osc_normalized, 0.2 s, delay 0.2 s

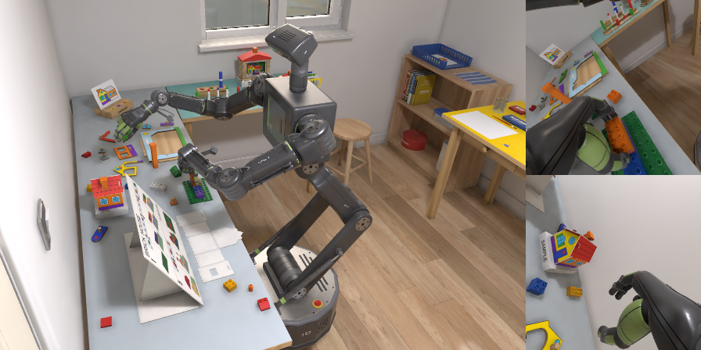R 620 -383 193, 55 -15 -82, 67 66 33, 55, tips 15 12 124, 23 82 126, 6 82 126, -10 40 66, -22 39 59. L 371 -205 48, -11 -2 -99, 3 100 -2, 57, tips 16 -10 124, 24 -83 125, 6 -82 125, -10 -43 56, -22 -42 51. Base. Camera 675 1316 1109, -31 -77 -56, -93 35 3

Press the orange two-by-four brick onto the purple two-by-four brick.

[0.000, 0.000, 0.000, 0.000, 0.000, 0.000, -0.13, 0.000, 0.000, 0.000, 0.000, 0.000, 0.000, 0.000, 0.000, 0.000, 0.000, 0.000, 0.000, 0.000, 0.000, 0.000, -0.003, -0.005, -0.026, 0.000, 0.000, 0.000, 0.11, 0.000, 0.000, 0.000, 0.000, 0.000, 0.000, 0.000, 0.000, 0.000, 0.000, 0.000, 0.000, 0.000, 0.000, 0.000, 0.000, 0.000, 0.000]
